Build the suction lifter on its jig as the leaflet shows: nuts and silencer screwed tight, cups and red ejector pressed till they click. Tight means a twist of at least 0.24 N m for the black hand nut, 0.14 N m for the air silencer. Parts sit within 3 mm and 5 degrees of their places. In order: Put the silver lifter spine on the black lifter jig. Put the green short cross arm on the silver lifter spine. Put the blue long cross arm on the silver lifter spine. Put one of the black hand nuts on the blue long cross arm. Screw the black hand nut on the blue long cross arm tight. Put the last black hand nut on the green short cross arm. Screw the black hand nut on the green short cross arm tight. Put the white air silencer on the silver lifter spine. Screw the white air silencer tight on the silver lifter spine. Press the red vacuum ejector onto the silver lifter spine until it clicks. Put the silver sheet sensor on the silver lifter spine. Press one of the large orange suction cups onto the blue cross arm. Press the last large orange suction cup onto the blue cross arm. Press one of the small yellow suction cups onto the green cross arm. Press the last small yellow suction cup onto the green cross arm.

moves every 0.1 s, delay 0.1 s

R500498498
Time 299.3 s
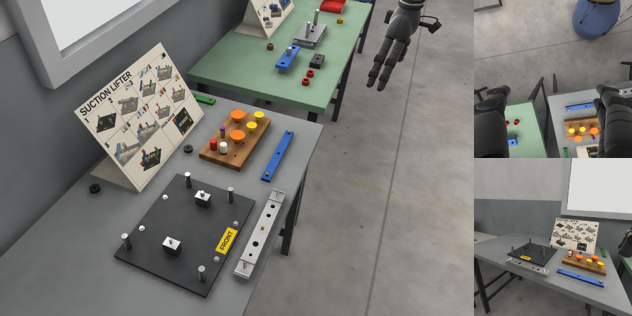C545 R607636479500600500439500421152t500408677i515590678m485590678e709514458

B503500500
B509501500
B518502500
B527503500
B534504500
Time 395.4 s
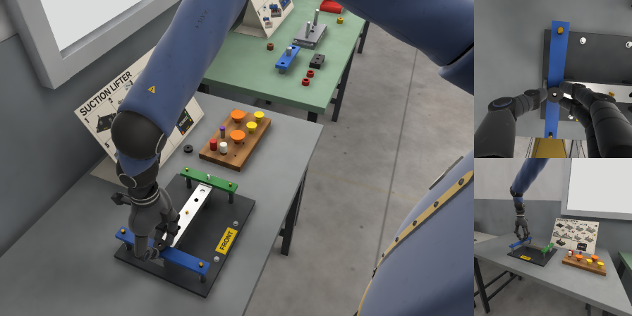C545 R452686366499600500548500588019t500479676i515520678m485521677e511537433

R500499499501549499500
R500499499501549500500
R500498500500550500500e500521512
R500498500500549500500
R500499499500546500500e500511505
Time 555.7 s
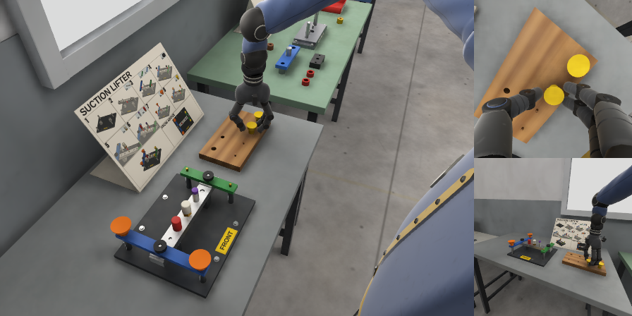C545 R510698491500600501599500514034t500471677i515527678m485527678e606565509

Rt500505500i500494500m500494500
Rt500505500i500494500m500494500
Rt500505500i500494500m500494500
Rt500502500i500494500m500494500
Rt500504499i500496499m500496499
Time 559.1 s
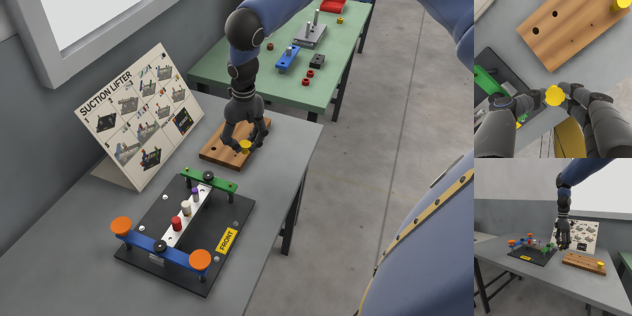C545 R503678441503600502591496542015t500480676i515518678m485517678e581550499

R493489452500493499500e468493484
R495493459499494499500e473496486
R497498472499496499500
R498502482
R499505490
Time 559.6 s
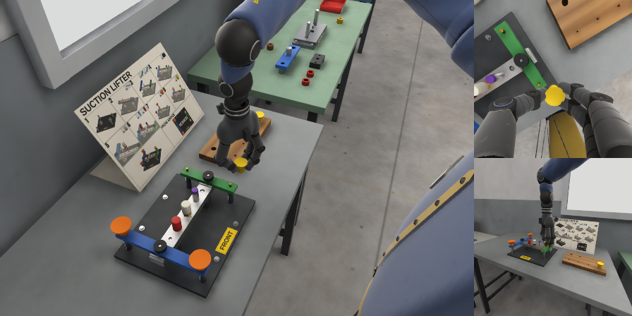C545 R500674420505600503585494552015t500480676i515518678m485517678e564545490

R499504496
R500502499
hold
hold
R500499498
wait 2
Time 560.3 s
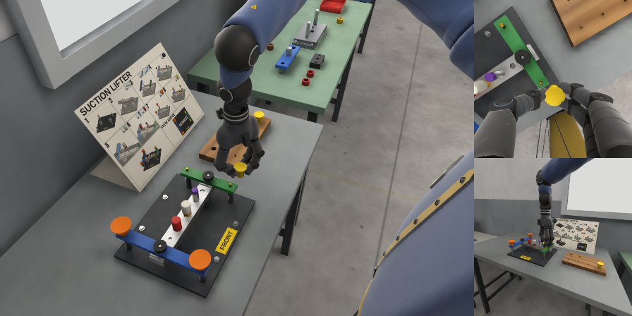C545 R500676419505600503585495552015t500480676i515518678m485517678e561547490

hold
R492501495
R483504491
R483506491
R489507493
R495508496
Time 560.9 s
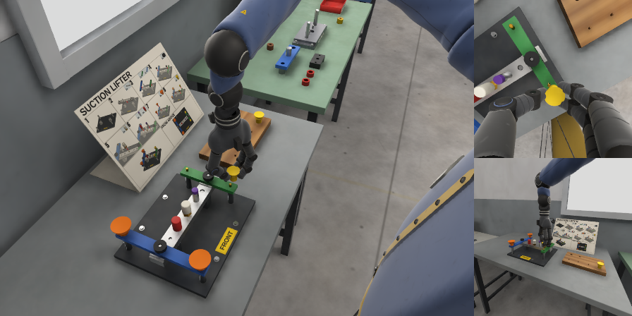C545 R494678416505600503585494552015t500480676i515518678m485517678e556549487

R499508498
R500509498
R500509498
R500509498e498505500
R500508498
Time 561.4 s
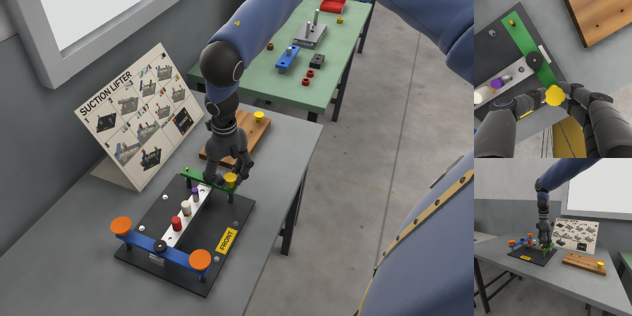C545 R493684416505600503585495552015t500480676i515518678m485517678e553553486

R500505499
hold
hold
R500502499
R500500499
R501498499
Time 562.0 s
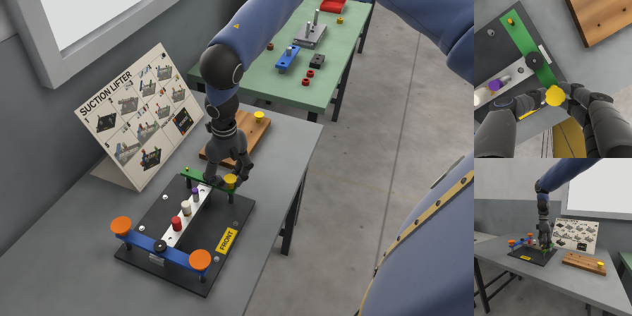C545 R493685416505600503585494552014t500481676i515518678m485517678e553553486

R501497498
hold
R500497498
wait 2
R500498499t500518492i500485494m500486494
R500499499t500506498i500495499m500495499
Rt500499500i500501500m500501500
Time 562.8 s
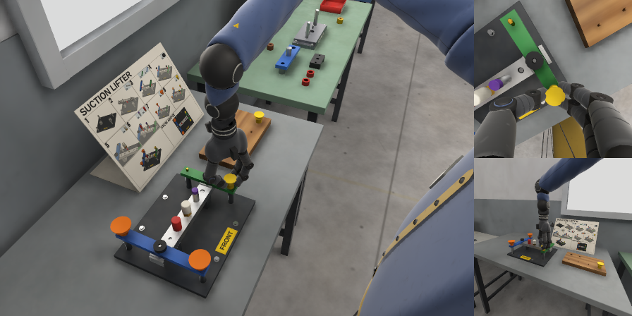C545 R493685415505600503585495552015t500480676i515518678m485517678e553553486

Rt500498500i500502500m500502500
Rt500497500i500503500m500503500
Rt500496500i500504500m500504500
Rt500490500i500511500m500512500
Rt500493500m500512499
Ri500506500m500508500
Rm500502500
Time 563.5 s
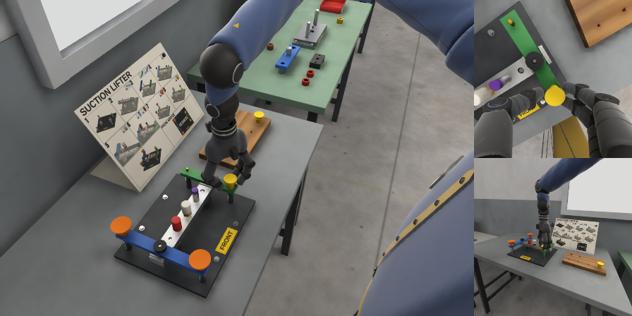C545 R493684416505600503586495552036t500470676i515529678m485528678e553553486

hold
hold
Rm500499500
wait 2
R501493498
R501485499
R501474502
R502465506500499500500t500498500i500501499m500502500
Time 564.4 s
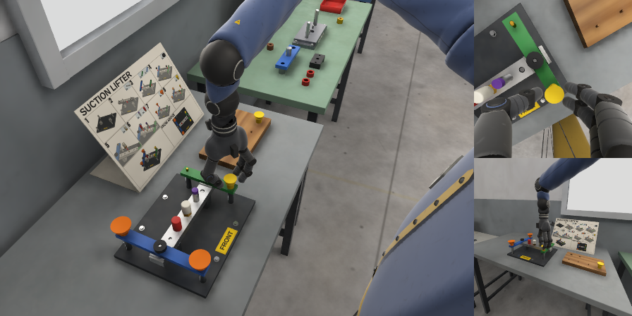C545 R493683416505600503586495552038t500469676i515530678m485530678e554551486

R505464517500498500500
R509469530500498500500i500501500e535481512
R512481543500498500500e542488517
R514492551500497500500e544500520
R516500555500497500500e546505521
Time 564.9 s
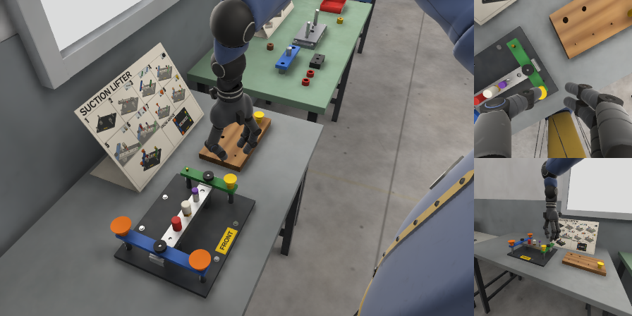C545 R497666429504600503584496554041t500468676i515531678m485531678e570541492

R516504554500497501500e544507518
R516505554500496501500e543508516
R516504554501496501500
R516504554501496501500
R516505554500496501500
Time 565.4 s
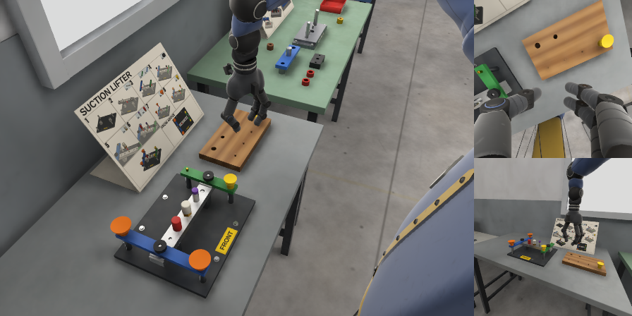C545 R505668461502600501580497560041t500468676i515531678m485532678e595544502

R515505554500496501500e534508508
R515506554501497501500e529507506
R515509552501497501500e526510506
R515514548501497501500
R512521538501497501500
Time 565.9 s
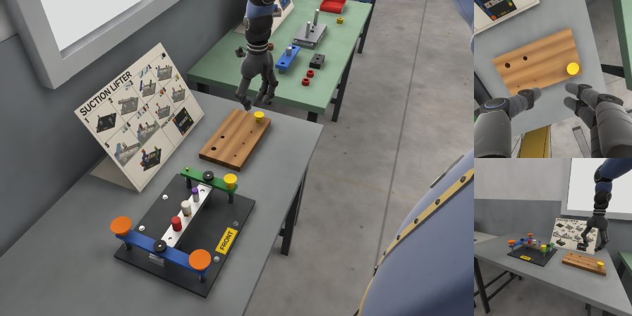C545 R514672492500600500575499566041t500468676i515531678m485532678e614549506

R508526526
R504526513501499500500
R500521503
R500515498501499501500
R500508498
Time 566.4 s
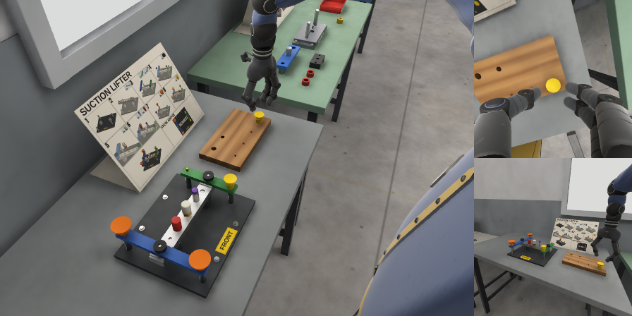C545 R517686505500600500573500568041t500468676i515531678m485532678e617557509

R501503498
R500501498
hold
hold
hold
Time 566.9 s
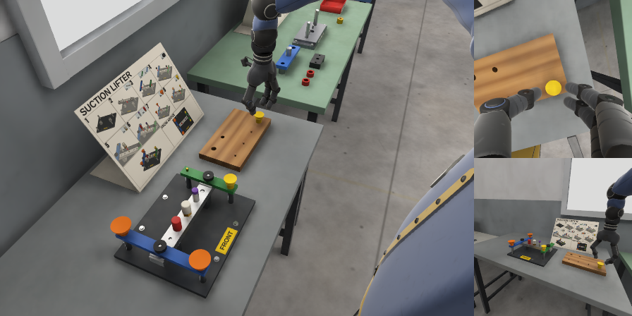C545 R517689505499600501573500569041t500468676i515531678m485532678e617559509

hold
R500506499t500501500i500498500m500499500
R500514499t500505499i500495499m500496499
R500516499t500501500i500498500m500498500
R500515499t500506499i500495499m500495499e498520503
R501512498t500499501i500501501m500500501e501520503
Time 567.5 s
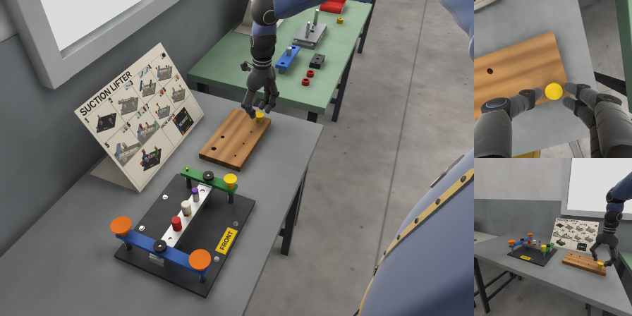C545 R517694505499600501573500569036t500470676i515528678m485529677e616561509

R501508498500500500500e500513502
R500503498t500497501e496506500
Ri500501500m500501500e498503500
hold
hold
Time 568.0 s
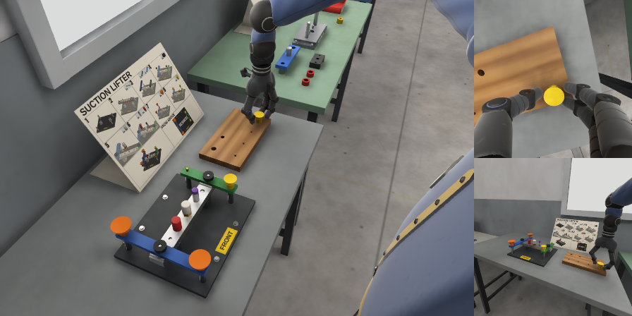C545 R517699505500600501573500569037t500470677i515529679m485529678e616567510

Rt500504500i500495500m500495500
R500499499t500505500i500494500
Rt500505500i500494500m500495500
Rt500505500i500494500m500495500
Rt500505500i500494500m500495500
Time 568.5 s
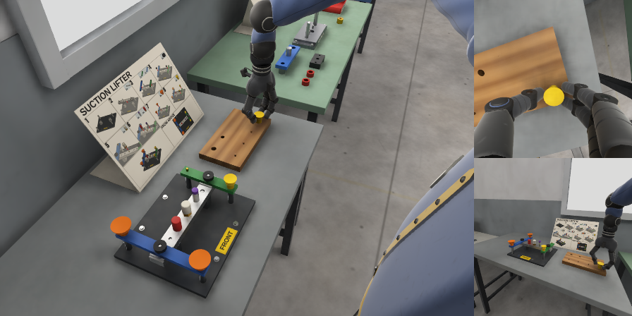C545 R517699505500600501573500569028t500474677i515524678m485525678e616567510

Rt500505500i500494500m500495500
Rt500505500i500494500m500495500
Rt500501500i500498500m500499500
Rt500510496i500492496m500493497
Rt500519491i500485493m500486494
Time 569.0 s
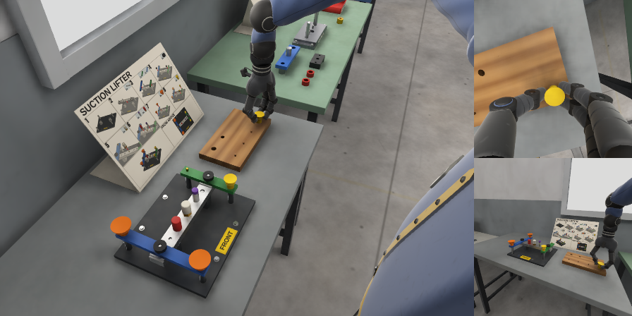C545 R517699505500600501573500569019t500478677i515519679m485520679e616567510

Rt500525488i500479491m500481492
hold
Rt500523490
hold
Rt500520491i500482493m500484494
Rt500515494i500486495m500488496
R500497498
R500493498
R500487499
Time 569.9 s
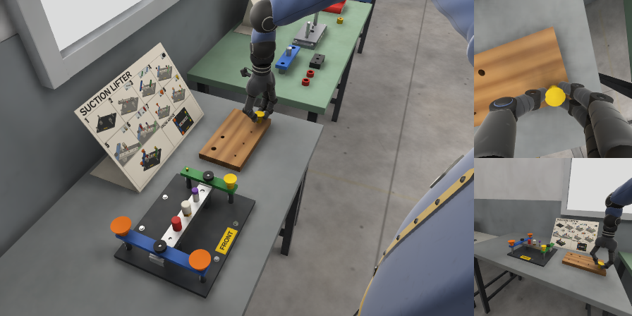C545 R517698505500600501573500569016t500480676i515518678m485519677e616567510

R500483499
R500482499
R501488498
R501496498
R500499499
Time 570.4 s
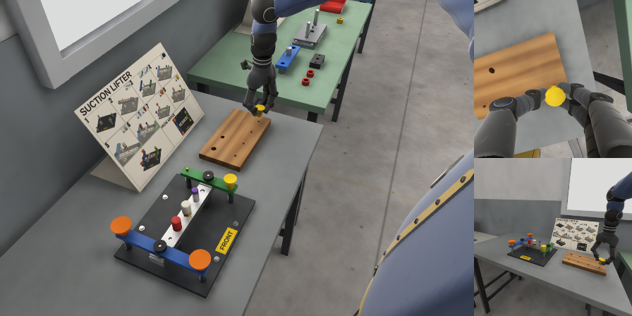C545 R517692505499600501573500569016t500480676i515518678m485519677e618564510

hold
R500498498
R497497493
R493495487
R486493477501499499500
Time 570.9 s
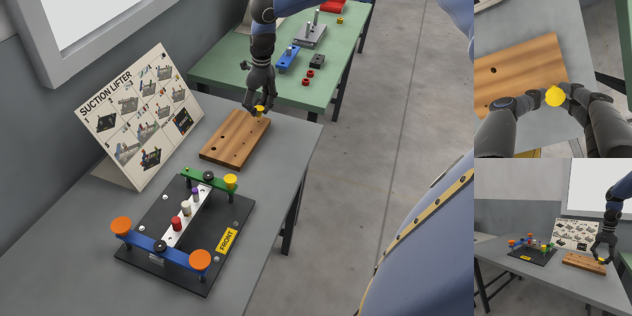C545 R516691504499600501573500569016t500480676i515518678m485519677e617564510

R479490467e472494496
R473488458501498499500e465491494
R470486453501498499500e462492493
R469485450501498499500e459492491
R469486450501497499500e457493489
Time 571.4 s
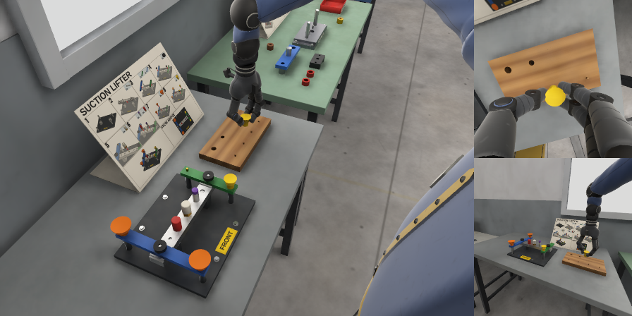C545 R504687486501600502571498570016t500480676i515518678m485519677e601559507

R468485449501497499500e454493486
R469485449501498499500e454493484
R469486450501498499500e455492482
R468486450501497499500e453492479
R468486450500497499500e454494477
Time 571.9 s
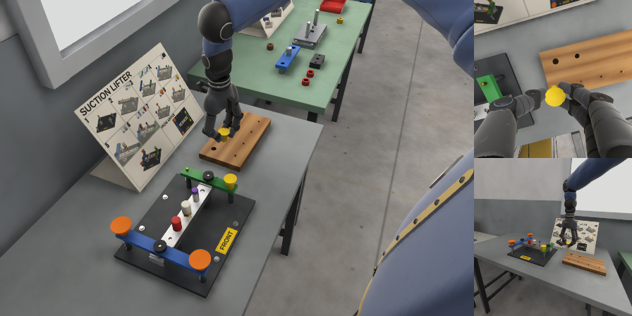C545 R486679456503600505567494574016t500480676i515518678m485519677e575554498

R469487452500498499500e456491475
R472489456501498500500e458480470
R476492461501498500500e464482472
R483498471t500517493i500484493m500487495e475497482
R489502481t500516494i500485494m500488496e484504490
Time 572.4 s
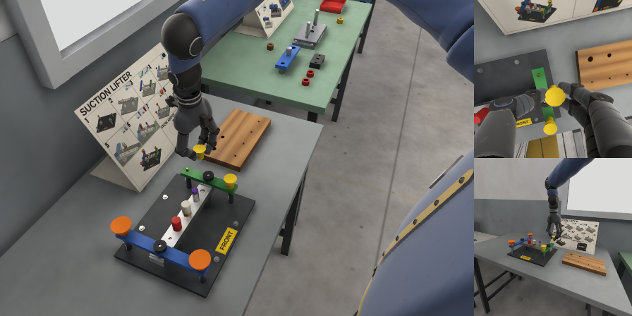C545 R470674432504600507564492577016t500480676i515518678m485519677e551545482

R495504491
R499505497
hold
R500501498
hold
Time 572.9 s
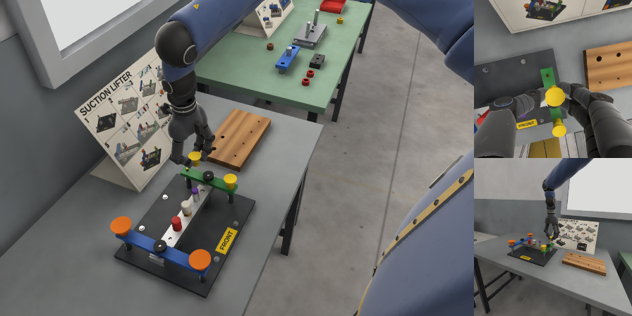C545 R468676429504600507564493577016t500480676i515518678m485519678e546546479

hold
hold
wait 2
R491501501
R483503503
R484505502
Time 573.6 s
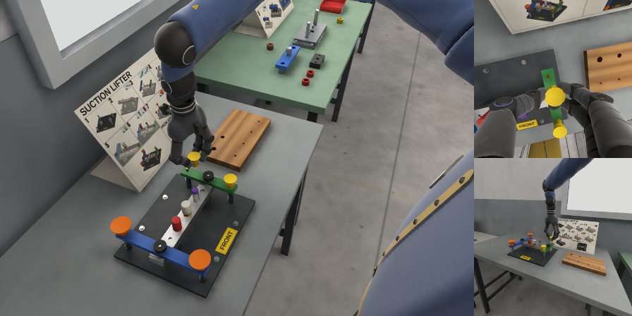C545 R466677429504600507564493577016t500480676i515518678m485519678e545547479

R490506501499500500500
R496507500
R499508500
R500508499
R500509498
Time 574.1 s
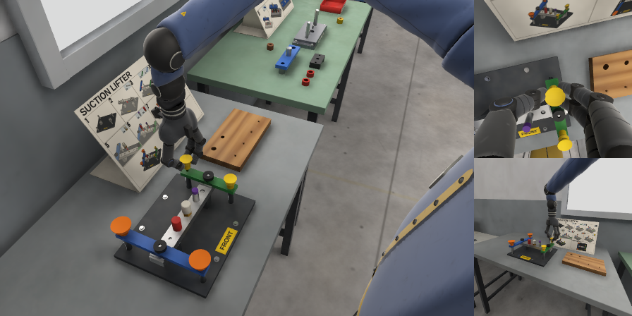C545 R461681430504600505564493577016t500480676i515518678m485519678e542551478

R500509498
R500508498
R501504499
Rt500518493i500483494m500486495
Rt500520491i500482493m500485494
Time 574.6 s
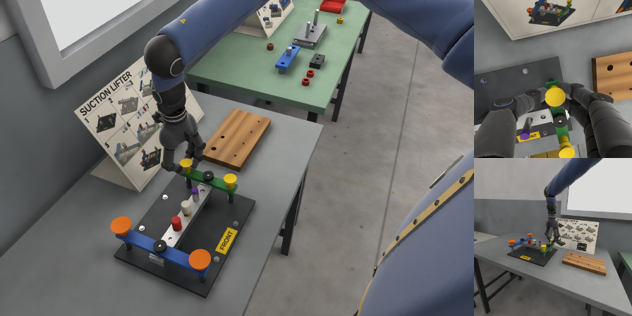C545 R461685430504600505564493577015t500480676i515518678m485518677e541553478

Rt500523490i500480492m500483494
hold
R501501499m500483494
R501499499
R501498499
R501497499
R501496499
Rt500520491i500482493m500486494
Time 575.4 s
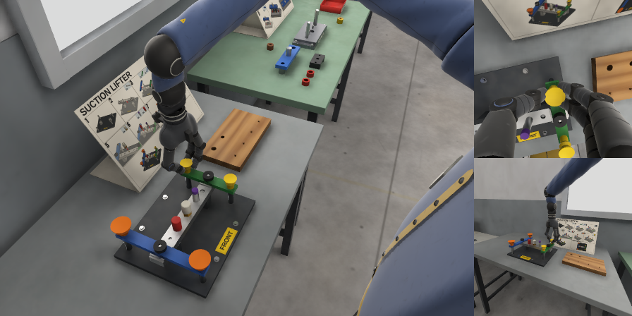C545 R461685430504600505564493577015t500480676i515518678m485518677e541553478

R500497498t500523490i500480492m500484493
hold
R500497499
R499498499
R497499500
hold
Rt500517493i500485494m500487495
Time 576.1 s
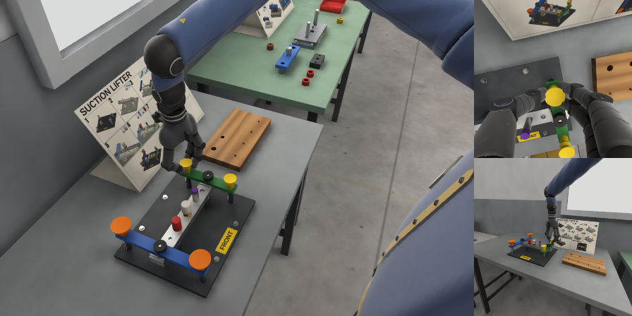C545 R461685430504600505564493577015t500480676i515518678m485518678e541553478

Rt500506498i500495498m500496499
Rt500499500i500501500m500501500
Rt500498500i500502500m500502500
Rt500497500i500503500m500503500
Rt500496500i500504500m500504500
Rt500491500i500510500m500509500
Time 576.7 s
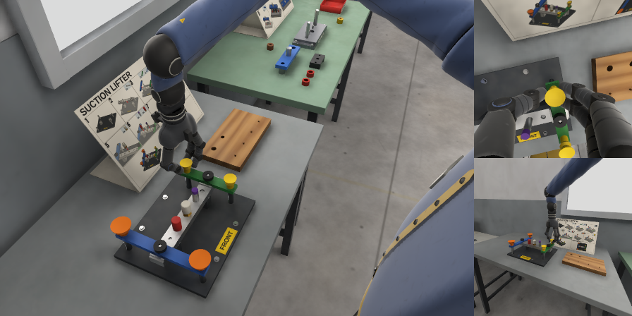C545 R461684431504600505564493577022t500477676i515521678m485522678e541553478

Rt500493500m500510500
Ri500506500m500507500
Rm500502500
Rm500499500
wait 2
R500486499
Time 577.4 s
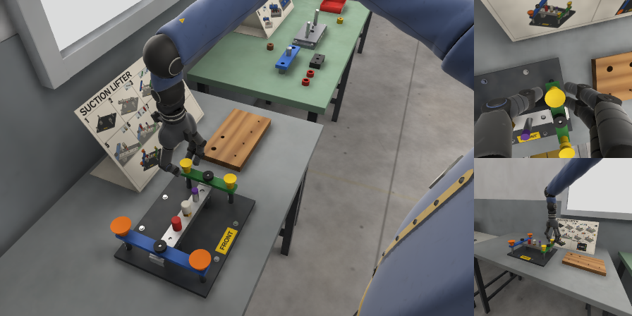C545 R460684431504600505564493577038t500469676i515530678m485530678e541553478

R500471499t500495500i500504500m500504500
R501457498499500501500t500487500i500513500m500513500e512474500
R504448495498500502500t500479500i500520500m500520500
R511447491498500502500
R517455486498500502500
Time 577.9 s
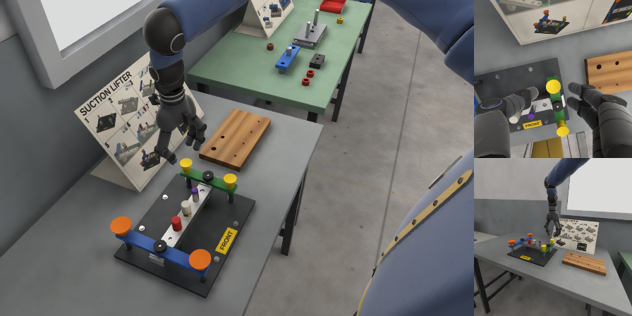C545 R461667430502600504564496577061t500457677i515541678m485541678e547542478

R517468486498500501500t500497500e517476501
R513480489e510473494
R506490493e505483495
R502497496
R500499498
